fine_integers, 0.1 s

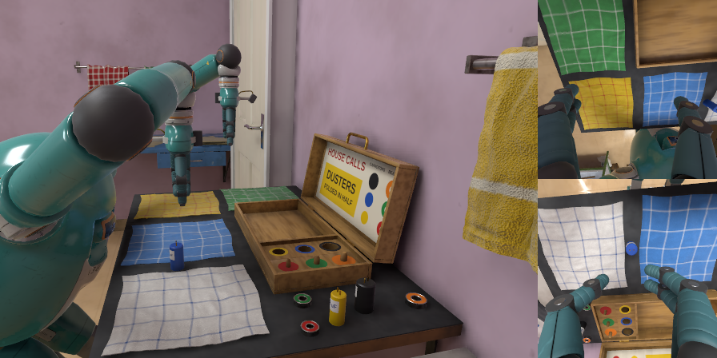R 359 -128 180, 0 0 -100, -12 99 0, 49, tips 0 -34 145, 12 31 146, -12 31 146. L 468 241 247, 0 0 -100, 0 -100 0, 126, tips 0 75 145, 12 -74 147, -12 -74 147. Base. Camera 445 -901 413, 12 96 -25, 99 -12 2
35879,-12799,18032,-1823,31333,-32,4858,0,-3441,14519,1152,3128,14624,-1151,3128,14624,46757,24119,24667,31409,3,-1,12610,0,7514,14544,1152,-7406,14654,-1151,-7406,14654,0,0,0

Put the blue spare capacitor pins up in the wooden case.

35291,-12466,15932,-2095,31308,105,5146,0,-3485,14544,1152,3369,14648,-1152,3369,14648,46763,24120,24656,31410,4,-4,12610,0,7514,14544,1151,-7406,14654,-1152,-7406,14654,0,1,0
